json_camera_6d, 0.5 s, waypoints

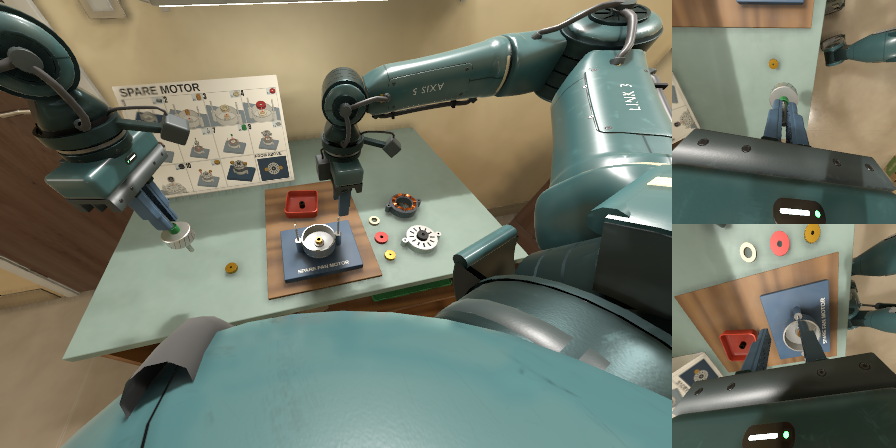R 10 -47 480, 0 63 78, 22 76 -62, 40. L -263 -8 345, 0 64 77, 0 77 -64, 7. Base. Head -29 50. Camera 482, 0 -64 -76
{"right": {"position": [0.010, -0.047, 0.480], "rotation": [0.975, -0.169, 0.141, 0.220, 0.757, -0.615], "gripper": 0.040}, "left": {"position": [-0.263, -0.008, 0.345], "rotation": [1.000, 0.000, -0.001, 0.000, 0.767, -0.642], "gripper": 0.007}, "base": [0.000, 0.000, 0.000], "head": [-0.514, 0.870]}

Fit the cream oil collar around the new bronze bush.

{"right": {"position": [0.105, -0.034, 0.598], "rotation": [0.975, -0.174, 0.136, 0.221, 0.754, -0.619], "gripper": 0.040}, "left": {"position": [-0.263, -0.008, 0.345], "rotation": [1.000, -0.001, 0.000, 0.001, 0.767, -0.642], "gripper": 0.000}, "base": [0.000, 0.000, 0.000], "head": [-0.513, 0.869]}
